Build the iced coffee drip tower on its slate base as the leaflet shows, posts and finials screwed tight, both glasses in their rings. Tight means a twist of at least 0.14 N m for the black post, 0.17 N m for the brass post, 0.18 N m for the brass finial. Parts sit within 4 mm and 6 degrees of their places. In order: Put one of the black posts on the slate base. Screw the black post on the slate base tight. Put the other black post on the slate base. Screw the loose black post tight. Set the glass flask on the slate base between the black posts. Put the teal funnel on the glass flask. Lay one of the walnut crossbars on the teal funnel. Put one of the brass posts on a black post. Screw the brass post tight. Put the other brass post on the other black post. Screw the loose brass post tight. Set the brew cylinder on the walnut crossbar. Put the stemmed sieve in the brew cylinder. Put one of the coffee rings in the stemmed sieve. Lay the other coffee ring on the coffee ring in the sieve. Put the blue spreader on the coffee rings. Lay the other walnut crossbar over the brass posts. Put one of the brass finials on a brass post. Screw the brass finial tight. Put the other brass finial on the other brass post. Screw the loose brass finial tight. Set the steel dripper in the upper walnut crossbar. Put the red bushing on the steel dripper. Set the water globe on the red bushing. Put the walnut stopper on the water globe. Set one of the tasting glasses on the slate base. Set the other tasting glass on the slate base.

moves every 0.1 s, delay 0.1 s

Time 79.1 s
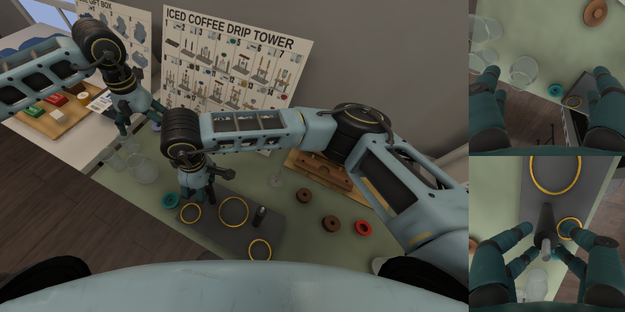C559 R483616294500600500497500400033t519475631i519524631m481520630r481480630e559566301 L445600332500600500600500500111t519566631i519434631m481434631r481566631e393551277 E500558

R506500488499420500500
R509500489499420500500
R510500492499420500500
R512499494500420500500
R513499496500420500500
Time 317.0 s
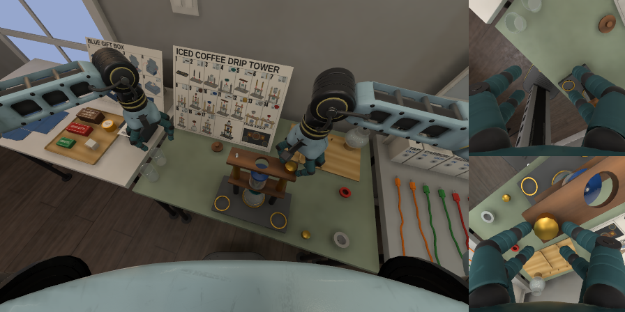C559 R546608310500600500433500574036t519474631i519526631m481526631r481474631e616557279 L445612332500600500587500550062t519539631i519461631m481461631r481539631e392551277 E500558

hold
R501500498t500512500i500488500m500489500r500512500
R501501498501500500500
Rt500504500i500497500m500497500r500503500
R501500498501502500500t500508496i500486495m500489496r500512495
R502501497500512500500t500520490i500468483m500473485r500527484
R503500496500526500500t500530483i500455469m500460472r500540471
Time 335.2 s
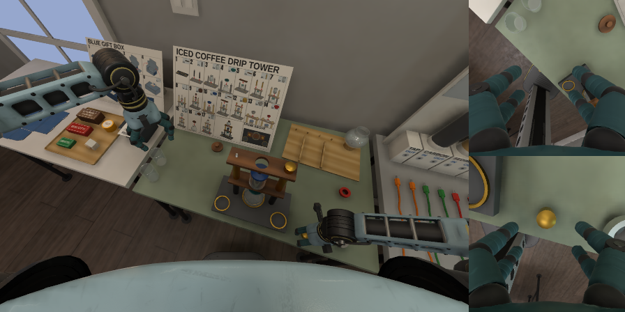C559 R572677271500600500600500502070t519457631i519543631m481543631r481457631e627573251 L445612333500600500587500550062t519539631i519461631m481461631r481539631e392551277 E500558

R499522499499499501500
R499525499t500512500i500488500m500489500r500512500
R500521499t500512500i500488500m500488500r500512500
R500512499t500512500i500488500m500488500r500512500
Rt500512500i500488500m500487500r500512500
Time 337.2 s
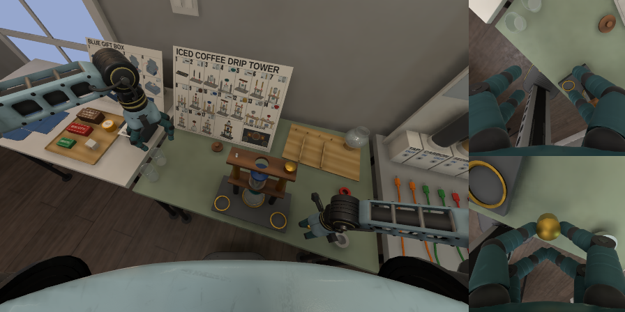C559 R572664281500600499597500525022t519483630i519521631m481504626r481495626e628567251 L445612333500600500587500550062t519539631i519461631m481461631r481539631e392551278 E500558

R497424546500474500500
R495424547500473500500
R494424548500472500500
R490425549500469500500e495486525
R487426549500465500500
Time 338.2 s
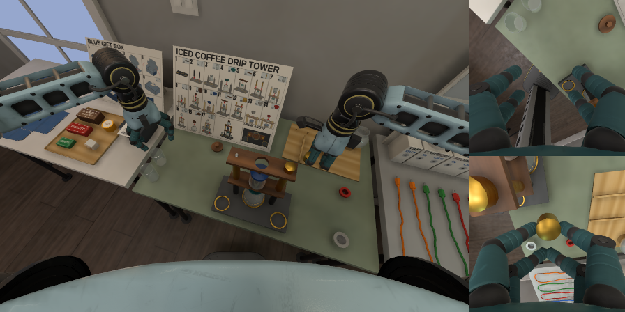C559 R559608317500600499530501595022t519483630i519521631m481504626r481495626e621555272 L445612332500600500586500550062t519539631i519461631m481461631r481539631e392551277 E500558

R426474515500443500500
R419485508501447500500e442496554
R416493502501451500500e436496549
R420499499501456501500e438497540
R428503496501461501500
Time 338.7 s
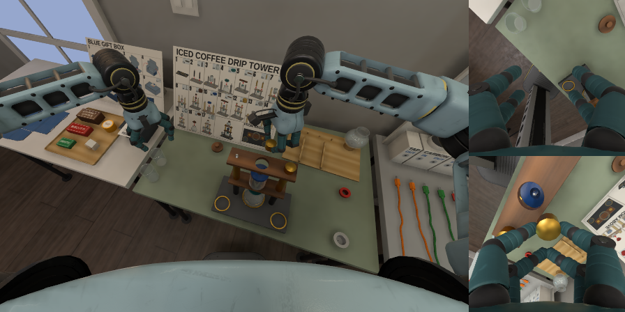C559 R528602321501600499458502591022t519483630i519521631m481504626r481495626e598554294 L445613332500600500586500550062t519539631i519461631m481461631r481539631e393551277 E500558

R442504497501467501500
R457503498501473501500
R473502499501480501500
hold
hold
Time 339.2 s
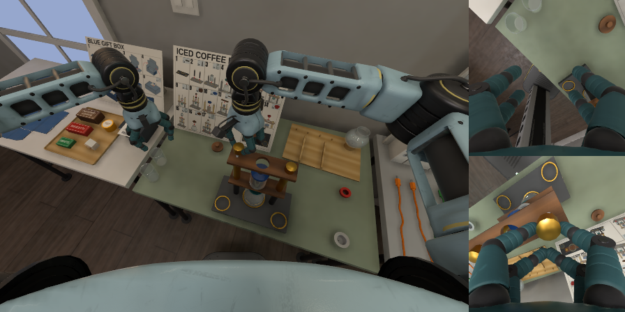C559 R510603321501600500428501569022t519483630i519521631m481504626r481495626e583554300 L445612332500600500586500550062t519539631i519461631m481461631r481539631e393551277 E500558

R500500499500499501500
hold
hold
hold
R502501498501500501500
R502504498t500530484i500452465
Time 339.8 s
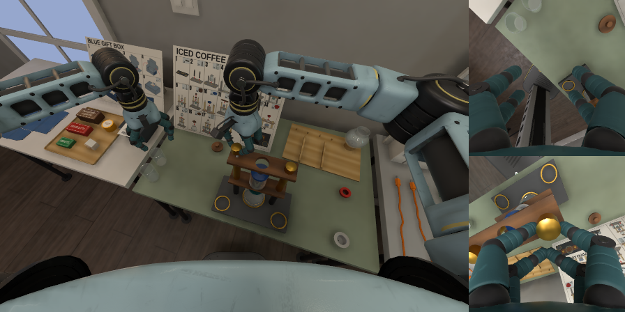C559 R510603321501600500427501569022t519483630i519521631m481504626r481495626e583554300 L445612332500600500587500550062t519539631i519461631m481461631r481539631e393551277 E500558

R503506497502500502500
R502506497
R502506497
R501505498
R501505499
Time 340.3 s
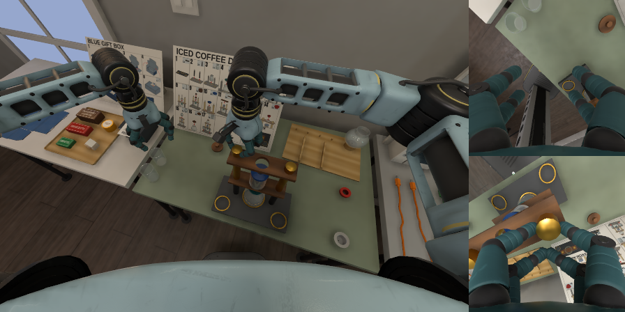C559 R510606320499600501427498569022t519483630i519521631m481504626r481495626e585555299 L445612332500600500586500550062t519539631i519461631m481461631r481539631e393551277 E500558

R501505499
R501504499
R501504498
R501503498
R501503498
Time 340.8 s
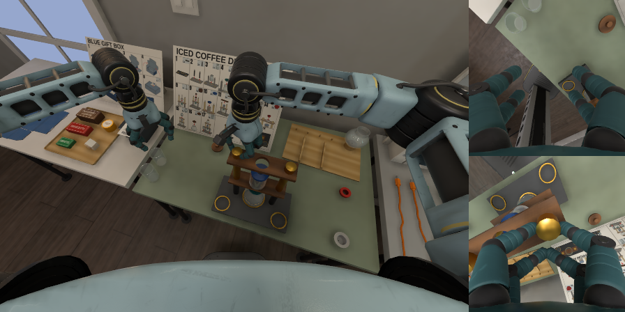C559 R510608320499600501427498569022t519483630i519521631m481504626r481495626e585556299 L445612332500600500587500550062t519539631i519461631m481461631r481539631e393551277 E500558

R501502499
hold
hold
R502500498500512500500
R503500496500526500500
R504501492500546500500
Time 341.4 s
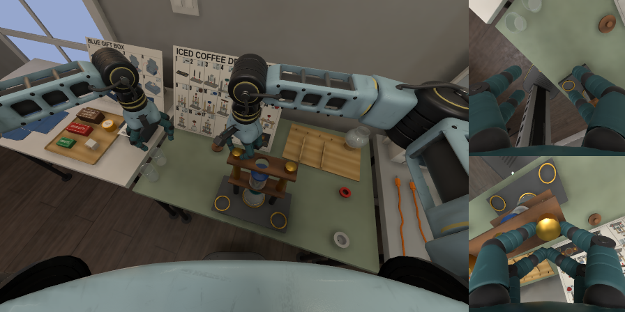C559 R510608320499600501431498572022t519483630i519521631m481504626r481495626e585557299 L445612332500600500587500550062t519539631i519461631m481461631r481539631e393551277 E500558

R504501489500562500500
R503501487500573499500
R501501487500577499500
R498500487499579499500
R495501488499579500500
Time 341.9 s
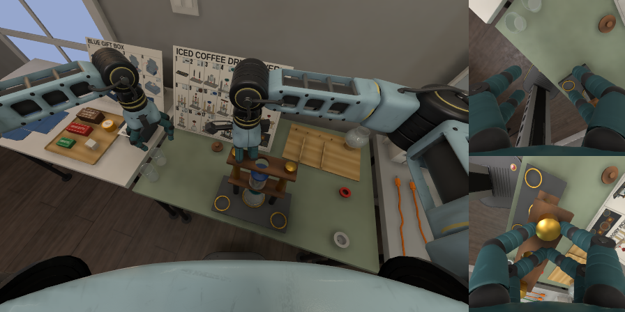C559 R511608316500600502512498599022t518483630i519521631m481504626r481495626e586558299 L445612332500600500587500550062t519539631i519461631m481461631r481539631e393551277 E500558

R493501489499579500500
R491501491499578500500
R490500493499578499500
R489501496499579499500
R488501498500579499500
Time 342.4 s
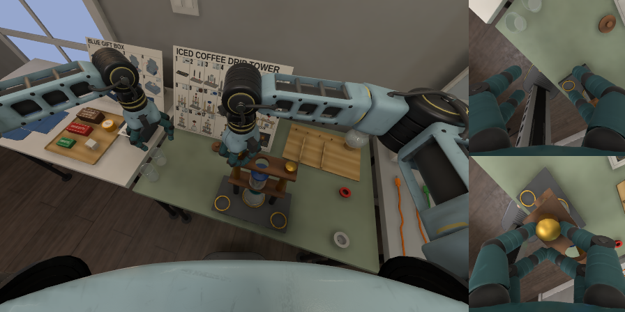C559 R508608313502600500594499535022t518483630i519521631m481504626r481495626e582560300 L445612332500600500587500550062t519539631i519461631m481461631r481539631e393551277 E500558

R489501501500579500500
R490501504500578500500
R491501506500578500500
R493501508500579500500
R495501510500579500500
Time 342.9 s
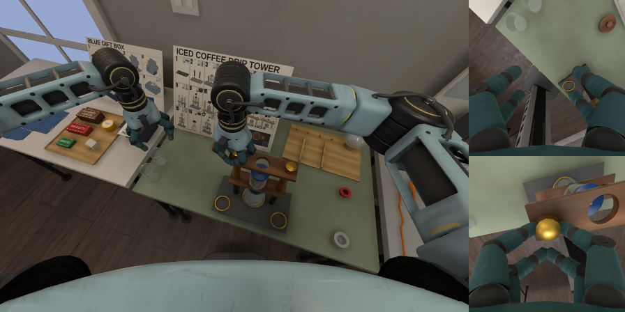C559 R504608314501600498581498442022t518483630i519521631m481504626r481495626e578562300 L445612332500600500587500550062t519539631i519461631m481461631r481539631e393551277 E500558

R498501511500579500500
R500501512500579500500
R503501511500579500500e499510498
R506501511500579500500e502511497
R508501509500578500500
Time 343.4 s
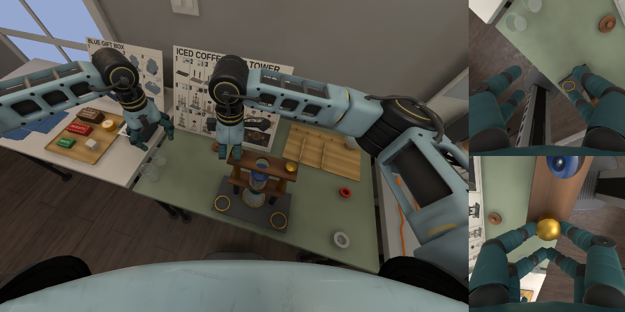C559 R502608319499600498475498403022t518483630i519521631m481504626r481495626e576566300 L445612332500600500587500550062t519539631i519461631m481461631r481539631e393551277 E500558

R510501507500576500500
R510501505500566500500
R509501503500553500500
R506501501500534500500t500530485i500452464
hold
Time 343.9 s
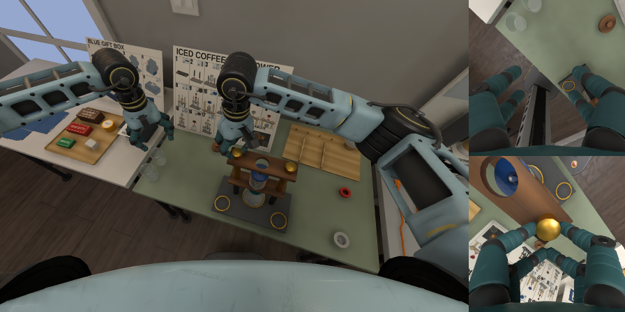C559 R505609322497600499407497462022t518483630i519521631m481504626r481495626e579568299 L445612332500600500587500550062t519539631i519461631m481461631r481539631e393551277 E500558

hold
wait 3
R501499499500500500500
hold
hold
hold
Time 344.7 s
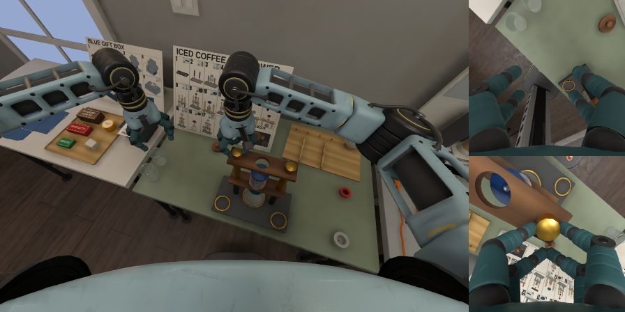C559 R506608322498600499404498472022t518482630i519520631m481504626r481495626e579569299 L445612332500600500587500550062t519539631i519461631m481461631r481539631e393551277 E500558

R501500499501498500500t500519492i500467482m500480487r500520487
R500501499501495500500t500503499i500494498m500496498r500504498
R498501498501484500500t500498500i500502500m500502500r500498500
R497501497500472500500t500496500i500503500m500505500r500495500
R494501495500453500500t500493500i500506500m500513501r500488501
R493500493500438500500t500492500i500506500m500515503r500485503
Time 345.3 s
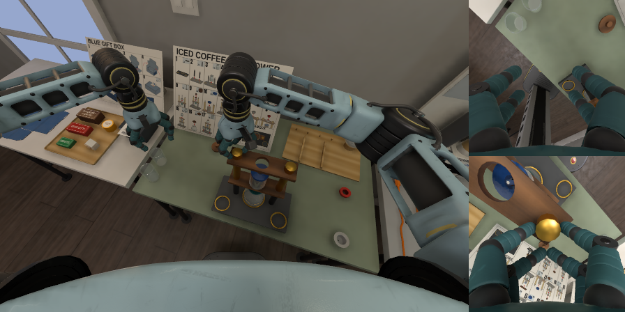C559 R505609321498600499415498448031t518478630i519525631m481510627r481490627e578568299 L445612332500600500586500550062t519539631i519461631m481461631r481539631e393551277 E500558

R493499491500427501500t500496501i500504500m500514504r500486504
R494499489501423500500i500499500m500510503r500490503
R496499487501421500500m500506502
R498498487501421501500
R501499486500421500500
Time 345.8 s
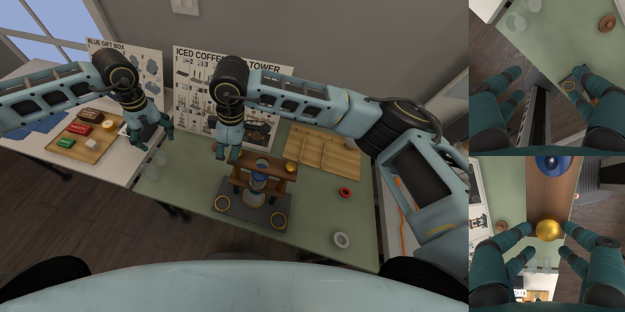C559 R502609317499600499502499400037t518474631i519526631m481525631r481475631e576564300 L445612332500600500586500550062t519539631i519461631m481461631r481539631e393551277 E500558

R504499487500421500500r500499500
R507499488500421500500m500501500
R510499490500421501500
R512499492500421501500
R513499494500421501500
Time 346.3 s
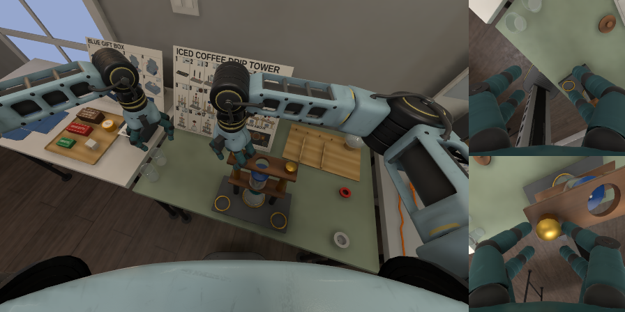C559 R504609313501600499585499447036t518474631i519526631m481526631r481474631e578562300 L445612332500600500587500550062t519539631i519461631m481461631r481539631e393551277 E500558

R513499496501421501500
R513499499500421501500
R513499502500421501500
R512500505500421500500
R510500507500420501500
